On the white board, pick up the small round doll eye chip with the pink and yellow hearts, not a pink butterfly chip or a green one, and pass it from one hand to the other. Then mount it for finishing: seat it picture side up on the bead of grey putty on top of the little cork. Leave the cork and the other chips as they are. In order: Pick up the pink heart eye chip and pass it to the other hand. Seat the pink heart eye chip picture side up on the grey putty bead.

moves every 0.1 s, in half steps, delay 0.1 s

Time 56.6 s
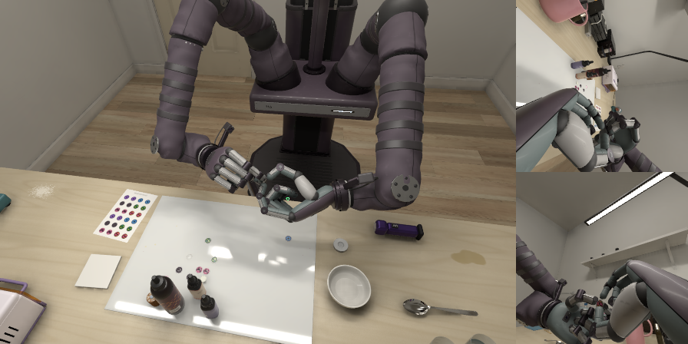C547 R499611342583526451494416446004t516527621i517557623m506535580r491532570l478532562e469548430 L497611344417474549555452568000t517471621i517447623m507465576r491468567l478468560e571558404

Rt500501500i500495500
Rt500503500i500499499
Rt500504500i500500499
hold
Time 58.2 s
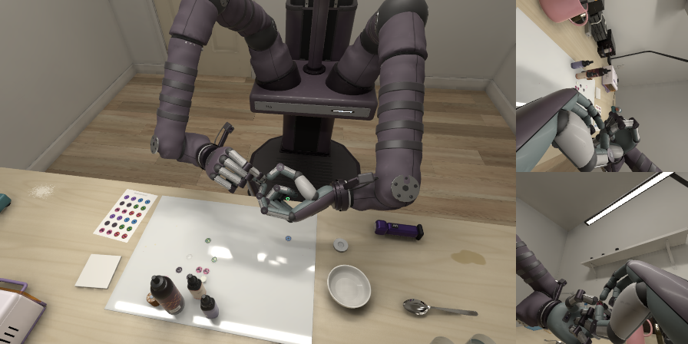C547 R499611342583526451494416446000t517530621i517554622m507535576r491532567l478533560e469548430 L497611344417474549555452568000t517471621i517447623m507465576r491468567l478468560e571558404

hold
hold
Li500501500
Lt500502500i500498500
Lt499505501i499495500
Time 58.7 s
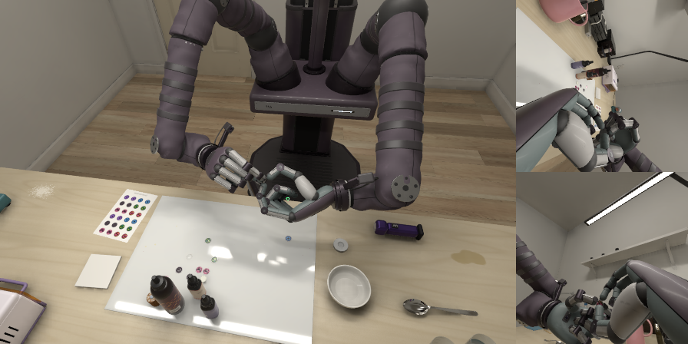C547 R499611342583526451494416446000t517530622i517555622m507535576r491533566l478533560e469548430 L497611344417474549555452568000t517471621i517447623m507465576r491468567l478468560e571558404

Lt499508500i499491500m500500501r500500501l500500501
Lt499504500i499494500m500500502r500500502l500500502
Lm500500503r500500502
Lm500500503r500500502
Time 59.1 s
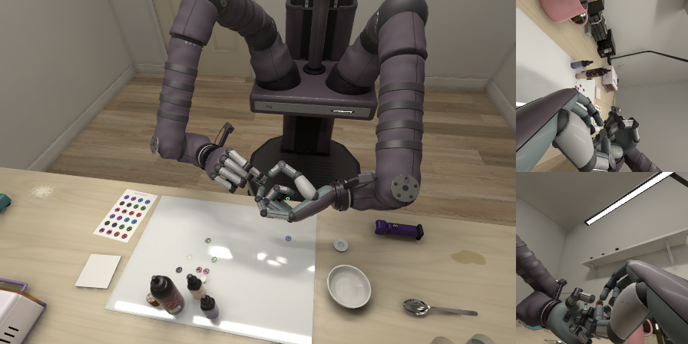C547 R499611342583526451494416446000t517530622i517554622m507535576r491533566l478533560e469548430 L496611344417474549556453568011t516478621i516439623m507465577r491468568l478468561e571558404

Ll500500501
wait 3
L504500502
L508500497
L523504489
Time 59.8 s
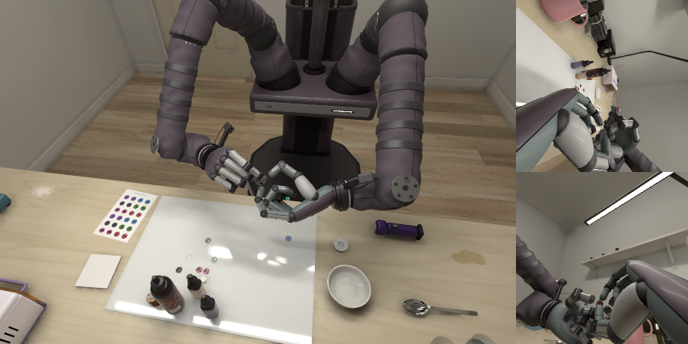C547 R499611342583526451494416446000t517530622i517554622m507535576r491533566l478533560e469548430 L497611344417474549555452568010t515477621i516439623m507465580r491468570l478468562e571558404

L546510477498500499500
L551512475
Re472506509 L539510483
Re448510518
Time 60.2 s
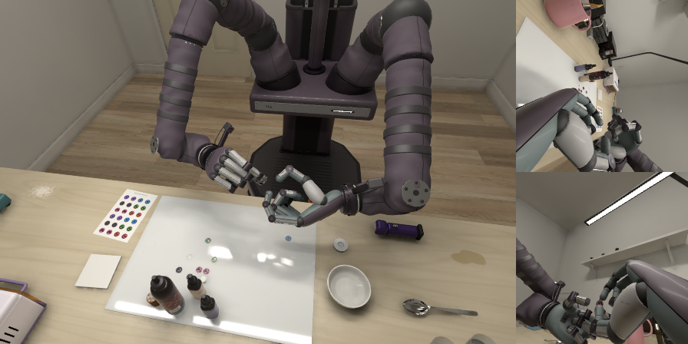C547 R499611342583526451494416446000t517530622i517554622m507535576r491533566l478533560e469548430 L502612341417475549555453569010t515477621i516439623m507465580r491468570l478468562e573560403

Re430514527 L507500499
Re427516530
Re427520530
Re429524529
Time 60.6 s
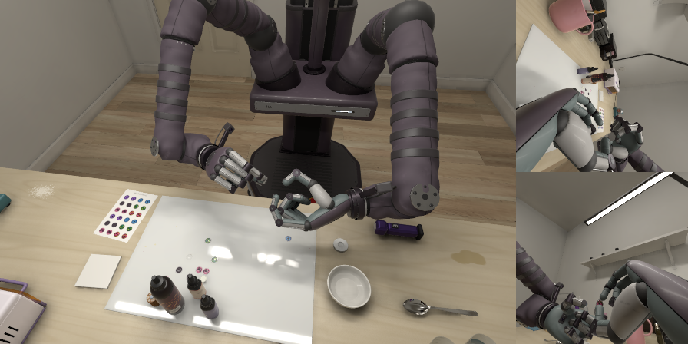C547 R499612342583526451494416446000t517530622i517554622m507535576r491533566l478533560e461549434 L504613340417475550555453569010t515477621i516439623m507465580r491468570l478468562e574561402

Re431528530
Re433532531
Re433536531
Re436540530
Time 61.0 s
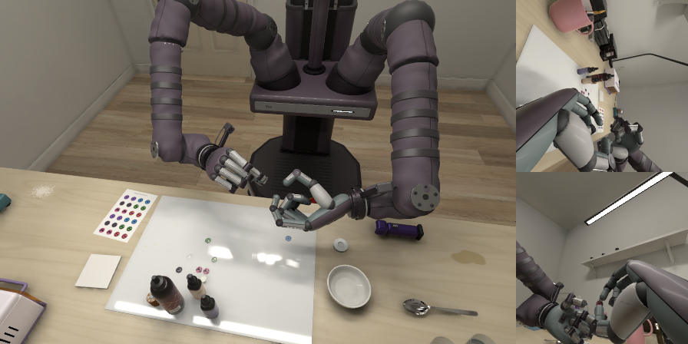C547 R499612342583526451494416446000t517530622i517554622m507535576r491533566l478533560e450553439 L504613340417475549555453569010t515477621i516439623m507465580r491468570l478468562e574561402

Re437544531
Re439548531
Re442552530
Re442558530
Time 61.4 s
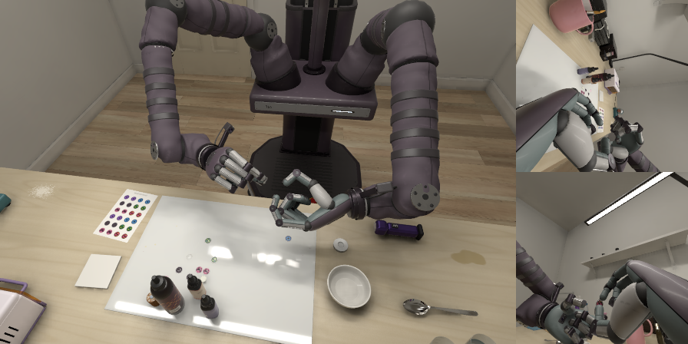C547 R499612342583526451494416446000t517530622i517554622m507535576r491533566l478533560e440559444 L504613340417475549555453569010t515477621i516439623m507465580r491468570l478468562e574561402

Re447558528
Re448562531
Re451568530
Re452574533
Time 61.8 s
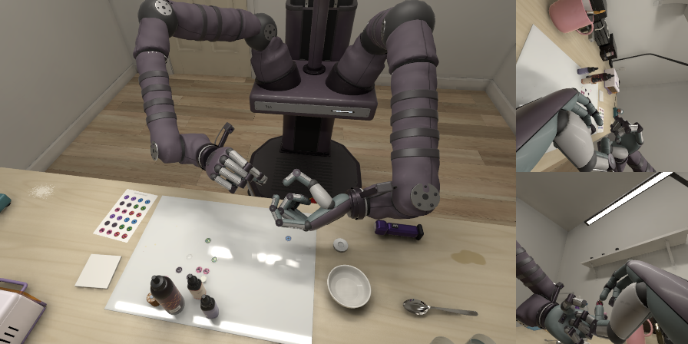C547 R499612342583526451494416446000t517530622i517554622m507535576r491533566l478533560e431567449 L504613340417475549555453569010t515477621i516439623m507465580r491468570l478468562e574561402

Re457576531
Re462578529
Re468578527
Re471578529
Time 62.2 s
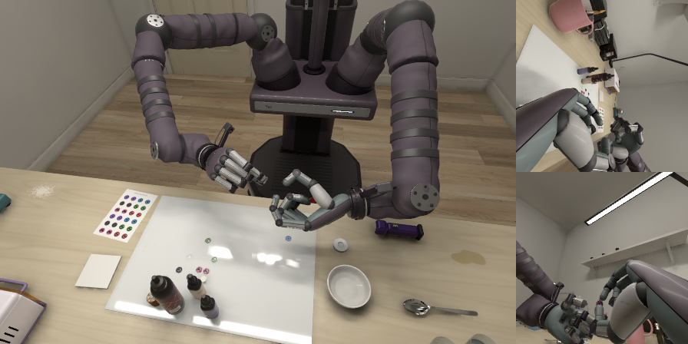C547 R499612342583526451494416446000t517530622i517554622m507535576r491533566l478533560e424578454 L504613340417475549555453569010t515477621i516439623m507465580r491468570l478468562e574561402

R497498501e477570527 L510496502496502498500
R482498496505504504500e484538521 L539494502487504490500
R461500489511508510500 L567488502474506479500
R431504477520512518500 L585482506466506473500
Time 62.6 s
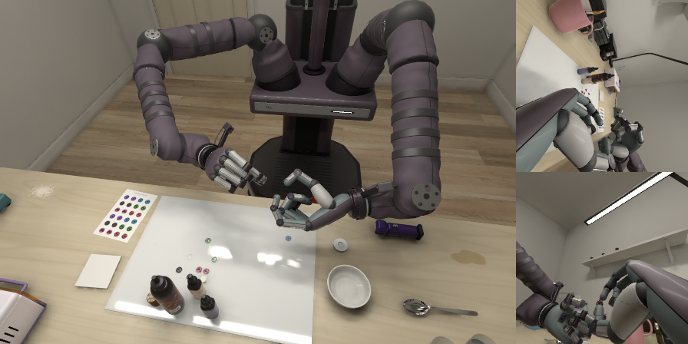C547 R499612342583526451494416446000t517530622i517554622m507535576r491533566l478533560e420589459 L505613340417477551555453569010t515477621i516439623m507465580r491468570l478468562e575561402

R409508469528516526500 L586478513461508471500e511450525
R391512463532520530500 L583476521459508470500
R383510462534522531500 L578474523460510468500
R380510460536524532500 L577472524460510468500
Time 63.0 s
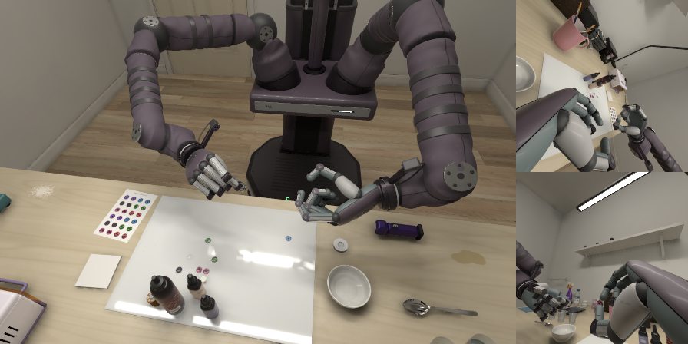C547 R486614338576542449499424436000t517530622i517554622m507535576r491533566l478533560e420578461 L518611342417499556551459576010t515477621i516439623m507465580r491468570l478468562e577553406

R379510457536524532500 L572474525460508468500
R380510455536524532500 L564476523464508472500
R381510456536524532500 L554480521469506477500
R385510453535524534500 L541484517477506483500
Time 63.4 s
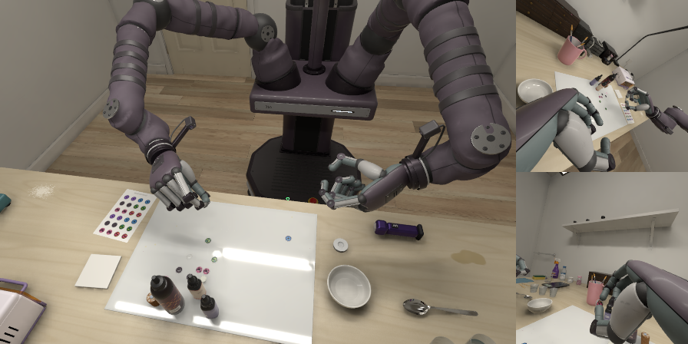C547 R467618331561563452502438422000t517530622i517554622m507535576r491533566l478533560e427562458 L529609345421525556548468582010t515477621i516439623m507465580r491468570l478468562e578543412

R390512451535524534500 L530488512484504488500
R398516449535522534500
R407520444535522534500 L509496504
R418526438535524534500
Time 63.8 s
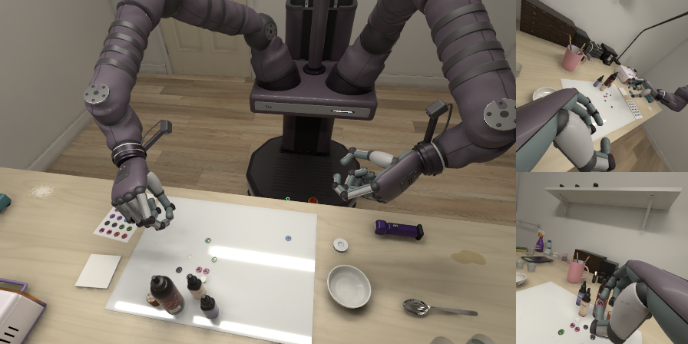C547 R448622324544580459501454411000t517530622i517554622m507535576r491533566l478533560e439553450 L535608347425537555548473584010t515477621i516439623m507465580r491468570l478468562e579538416

R435534430535524534500
R463544419535524534500
R488552411535522534500
R512554411532520530500
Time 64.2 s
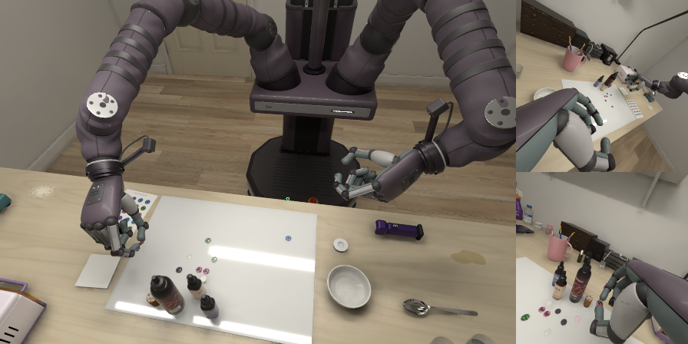C547 R435628315525593472496472404000t517530622i517554622m507535576r491533566l478533560e453555435 L535608347425538555548473584010t515477621i516439623m507465580r491468570l478468562e579538416

R527550418527516528500
R529540436519512522500
R526532457513508515500
R516520479
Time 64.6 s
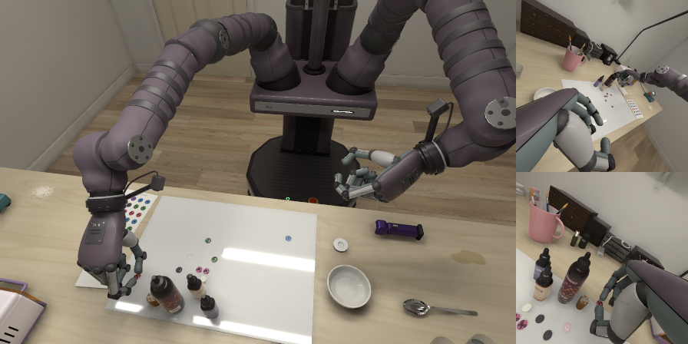C547 R435635302510598485490486401000t517530622i517554622m507535576r491533566l478533560e468573418 L535608347425538555548473584010t515477621i516439623m507465580r491468570l478468562e579538416

hold
hold
hold
hold
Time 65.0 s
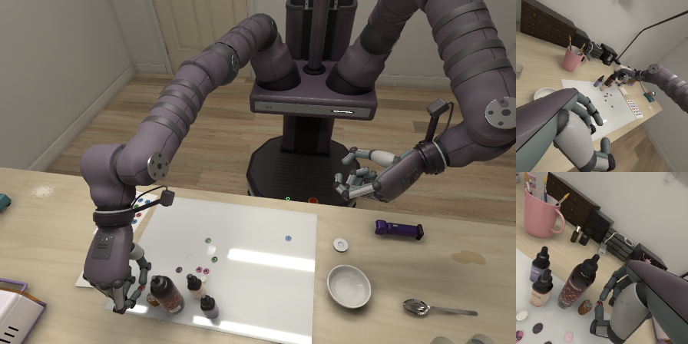C547 R437638299506599488488489401000t517530622i517554622m507535576r491533566l478533560e472583415 L535608347425538555548473584010t515477621i516439623m507465580r491468570l478468562e579538416

hold
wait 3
R499500506 L498498504
hold
R499498506
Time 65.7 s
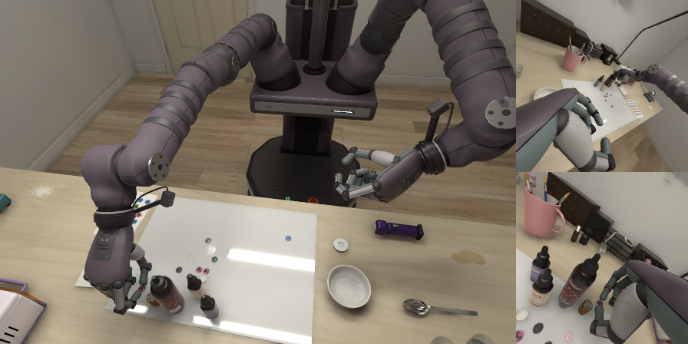C547 R437638299506599488488489401000t517530622i517554622m507535576r491533566l478533560e472583415 L535608347425538555548473584010t515477621i516439623m507465580r491468570l478468562e579538416

L499498502
hold
R502498505
hold
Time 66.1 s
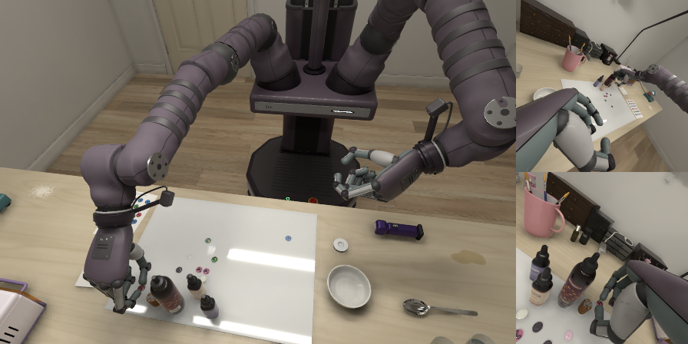C547 R436638299506599488488489401000t517530622i517554622m507535576r491533566l478533560e472582415 L535608347425538555548473584010t515477621i516439623m507465580r491468570l478468562e579538416

R505500504
R511504501
R516508499
R520512496
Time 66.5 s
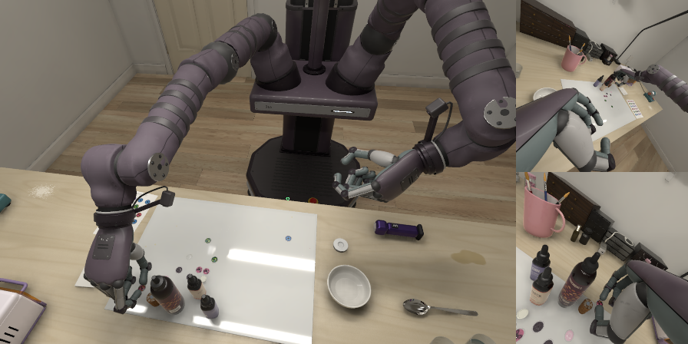C547 R437638299506599488488489401000t517530622i517554622m507535576r491533566l478533560e472582415 L535608347425538555548473584010t515477621i516439623m507465580r491468570l478468562e579538416

R520516496
R517522497
R512520499
R508518502
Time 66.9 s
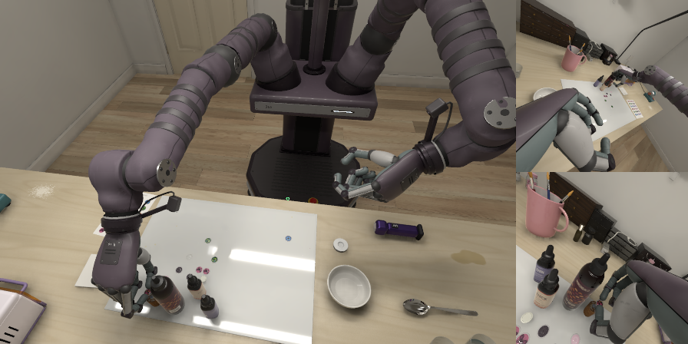C547 R439641298506599488488489401000t517530622i517554622m507535576r491533566l478533560e474584414 L535608347425538555548473584010t515477621i516439623m507465580r491468570l478468562e579538416

R505512503
R503506503
hold
hold
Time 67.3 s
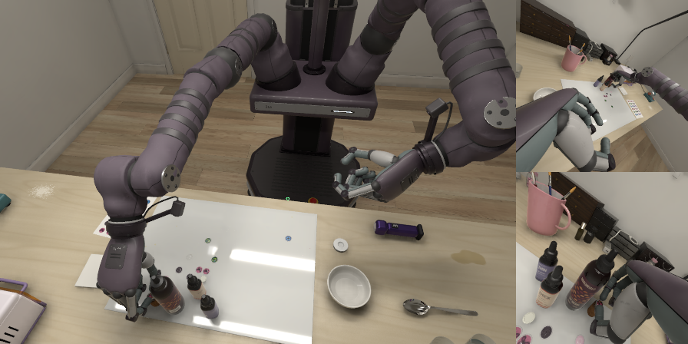C547 R440644298506599488488489401000t517530622i517554622m507535576r491533566l478533560e474585414 L535608347425538555548473584010t515477621i516439623m507465580r491468570l478468562e579538416

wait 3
R503500503
hold
R502502505
R500502504
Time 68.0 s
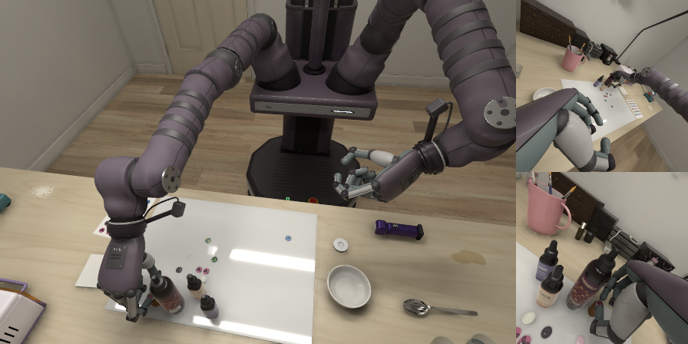C547 R440644297506599488488489401000t517530622i517554622m507535576r491533566l478533560e474586414 L535608347425538555548473584010t515477621i516439623m507465580r491468570l478468562e579538416

R500502504
R502504505
R502504505
R503498503
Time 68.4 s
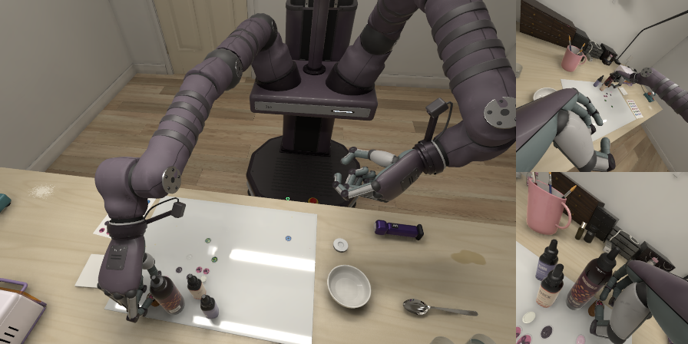C547 R440645297506599488488489401000t517530621i517554622m507535576r491533566l478533560e474586414 L535608347425538555548473584010t515477621i516439623m507465580r491468570l478468562e579538416

hold
hold
R500498504
hold
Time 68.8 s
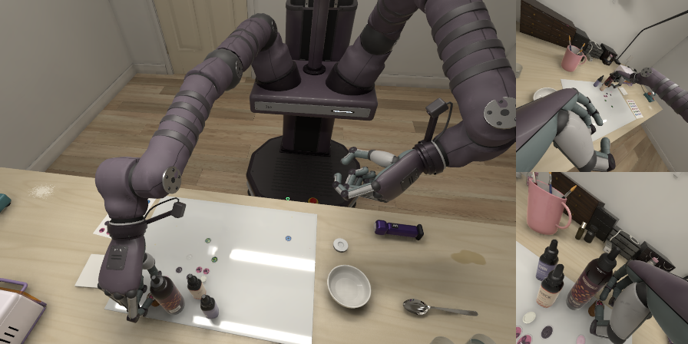C547 R440645297506599488488489401000t517530621i517554622m507535576r491533566l478533560e474586414 L535608347425538555548473584010t515477621i516439623m507465580r491468570l478468562e579538416

hold
hold
hold
R502496505
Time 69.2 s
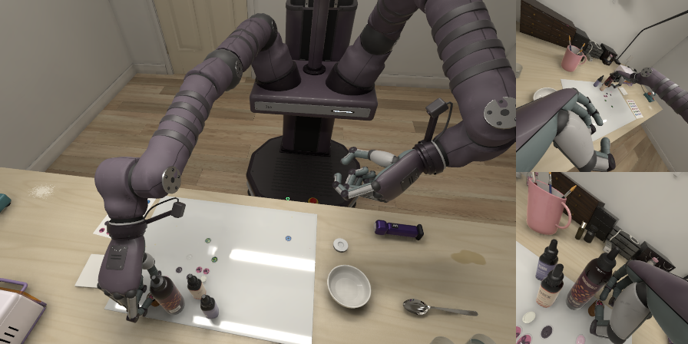C547 R440644297506599488488489401000t517530621i517554622m507535576r491533566l478533560e474586414 L535608347425538555548473584010t515477621i516439623m507465580r491468570l478468562e579538416

R500496504
hold
R500498504
hold
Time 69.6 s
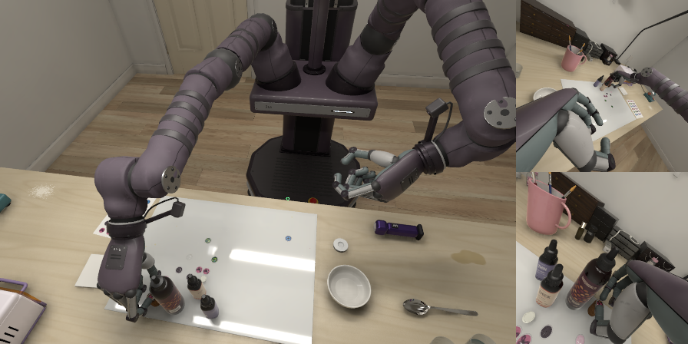C547 R440644298506599488488489401000t517530622i517554622m507535576r491533566l478533560e474586414 L535608347425538555548473584010t515477621i516439623m507465580r491468570l478468562e579538416

hold
hold
Ri500499500
Rt500500499i500501500m500500501r500499501
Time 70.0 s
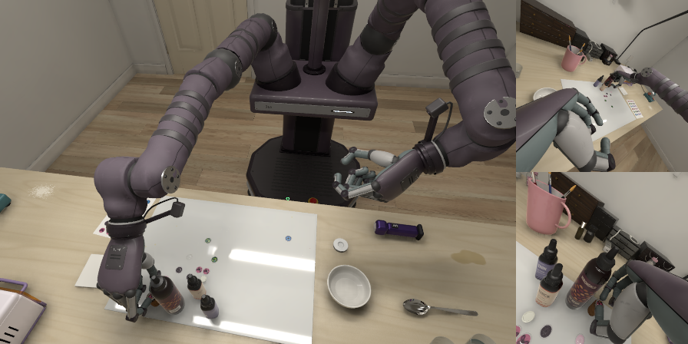C547 R440644298506599488488489401000t517530622i517554622m507535576r491533566l478533560e474586414 L535608347425538555548473584010t515477621i516439623m507465580r491468570l478468562e579538416

Rt500498500i500502500m500500503r500499502l500499502
Rt499496500i499503500r500499503l500499503
Rm500500503r500500503
hold
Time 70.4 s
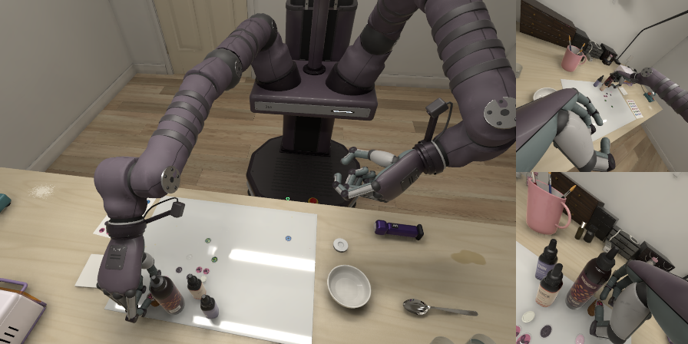C547 R440644298506599488488489401003t517528621i516557623m507535578r492532568l478532561e474586414 L535608347425538555548473584010t515477621i516439623m507465580r491468570l478468562e579538416

Ri500501500
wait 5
R502496505
R502492505
R502488505
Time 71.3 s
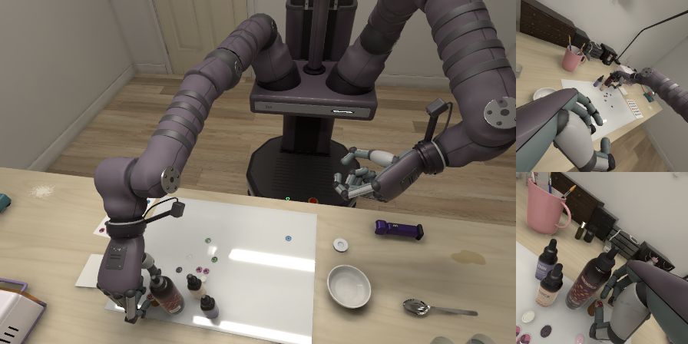C547 R440644298506599488488489401006t516526621i516558623m507535580r491533570l478532562e474586414 L535608347425538555548473584010t515477621i516439623m507465580r491468570l478468562e579538416

R503484503
R501476507
R492450527501498498500
R479426554503496493500
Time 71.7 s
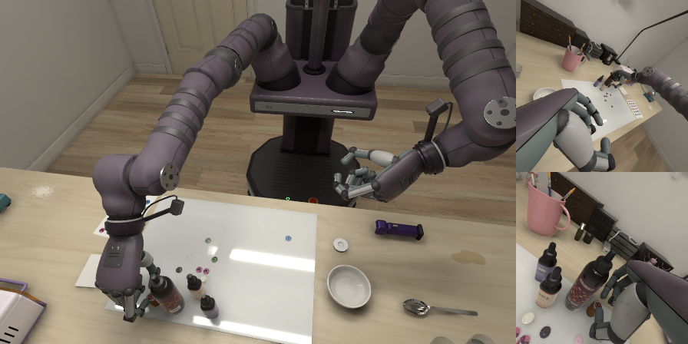C547 R440643298506599488488489401006t516526621i516558623m507535580r491533570l478532562e474584414 L535608347425538555548473584010t515477621i516439623m507465580r491468570l478468562e579538416

R465418581506490483500
R457428597508484473500
R453444602510480465500
R455454598511476461500
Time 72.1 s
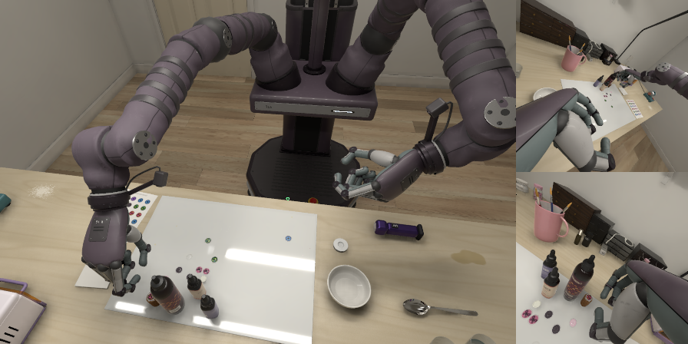C547 R437633305511599490490491401006t516526621i516558623m507535580r491533570l478532562e467568420 L535608347425538555548473584010t515477621i516439623m507465580r491468570l478468562e579538416

R455460592511476461500
R460468581510478465500
R467476566507484470500
R477484549506488478500
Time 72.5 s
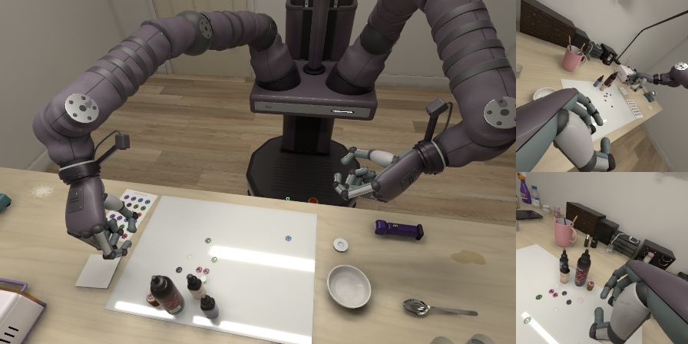C547 R430625321533595499502498400006t516526621i516558623m507535580r491533570l478532562e456568426 L535608347425538555548473584010t515477621i516439623m507465580r491468570l478468562e579538416

R488490532
hold
R501496512502498496500
hold
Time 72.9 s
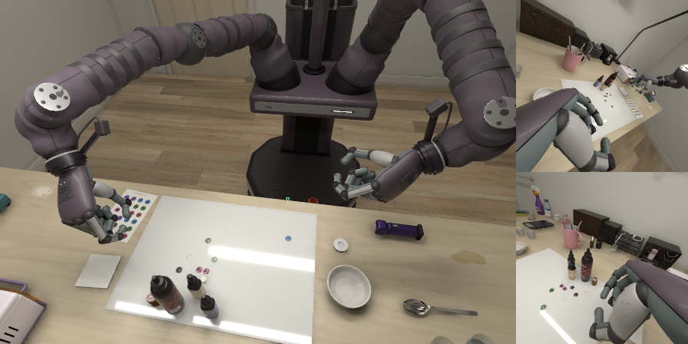C547 R427623327541591503507500400006t516526621i516558623m507535580r491533570l478532562e453574426 L535608347425538555548473584010t515477621i516439623m507465580r491468570l478468562e579538416

R502498505
hold
hold
hold
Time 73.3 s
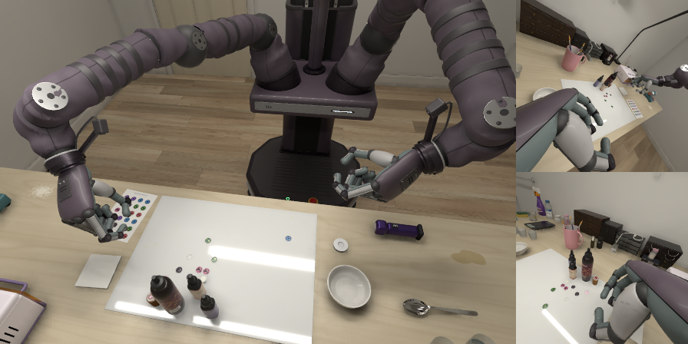C547 R427623328542591503508500400006t516526621i516558623m507535580r491533570l478532562e453575425 L535608347425538555548473584010t515477621i516439623m507465580r491468570l478468562e579538416

hold
hold
hold
hold
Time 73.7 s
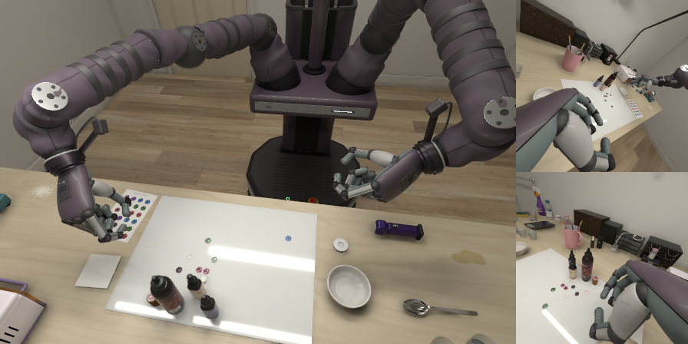C547 R427623328542591504508500400006t516526621i516558623m507535580r491533570l478532562e453576425 L535608347425538555548473584010t515477621i516439623m507465580r491468570l478468562e579538416

hold
hold
hold
hold
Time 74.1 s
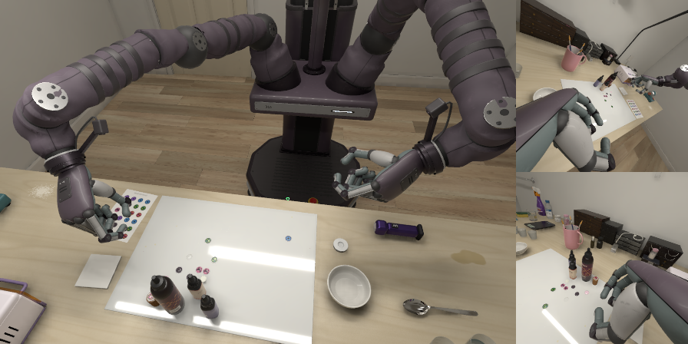C547 R427623328542591504508500400006t516526621i516558623m507535580r491533570l478532562e453576425 L535608347425538555548473584010t515477621i516439623m507465580r491468570l478468562e579538416

done
